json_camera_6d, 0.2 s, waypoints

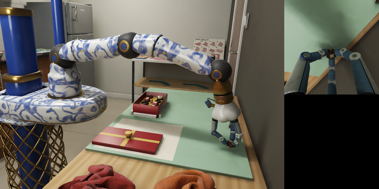R 306 157 799, 26 92 31, 96 -20 -20, 21, tips 0 -19 147, 15 9 147, -16 10 147. Base. Camera 424, 2 -96 -29
{"arm": {"position": [0.306, 0.157, 0.799], "rotation": [0.123, -0.348, 0.929, 0.958, -0.201, -0.203], "gripper": 0.021, "thumb": [0.000, -0.019, 0.147], "index": [0.015, 0.009, 0.147], "middle": [-0.016, 0.010, 0.147]}, "base": [0.000, 0.000, 0.000]}

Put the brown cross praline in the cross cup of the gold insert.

{"arm": {"position": [0.291, 0.122, 0.810], "rotation": [0.087, -0.350, 0.933, 0.963, -0.211, -0.169], "gripper": 0.006, "thumb": [0.000, -0.016, 0.145], "index": [0.012, 0.007, 0.145], "middle": [-0.011, 0.007, 0.145]}, "base": [0.000, 0.000, 0.000]}
